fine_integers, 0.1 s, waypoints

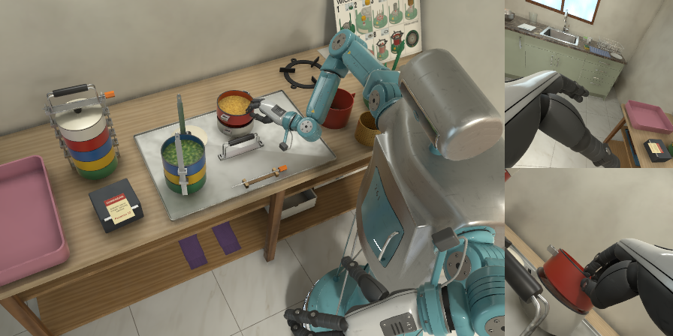R 392 -516 92, 50 -53 -69, 47 -50 73, 0, tips 18 52 117, 22 62 124, 4 60 128. L 436 317 545, 44 -72 -54, -82 -57 10, 96, tips 15 12 123, 21 -106 124, 4 -106 125. Base. Camera 596 560 1137, -12 -62 -77, -99 15 4
39238,-51619,9201,21917,8694,3816,0,1837,5158,11661,2227,6200,12429,363,6041,12770,43588,31670,54529,21330,-10412,10931,9600,1514,1193,12311,2122,-10562,12426,410,-10616,12531,0,0,0

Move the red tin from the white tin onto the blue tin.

42876,-50724,13720,21732,8601,3851,0,2145,6827,10603,2093,4838,11900,409,5110,12383,43626,31728,54472,21338,-10386,10944,9600,1513,1192,12311,2122,-10561,12426,410,-10614,12531,-7,14,-1
